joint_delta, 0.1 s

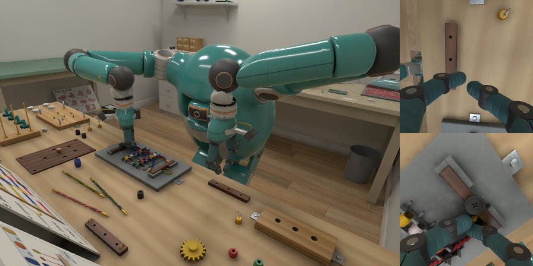R joints 110 61 -72 126 96 -92 -143, 388 -116 31, -6 -5 -100, -60 -79 8, 39, tips 0 -2 142, 12 102 130, -12 6 144. L joints 150 90 -114 131 -68 77 62, 381 243 93, -7 0 -100, 100 0 -7, 48, tips 0 9 145, 12 -9 146, -12 -103 128. Torso joints 355. Base. Camera 851 517 434, -73 -54 -42, -60 80 4

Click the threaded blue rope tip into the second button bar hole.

R498508501505501499497485t500517488i500502498m500481489 L500499500500500500501501t500500500i500500500m500500500 B500500500
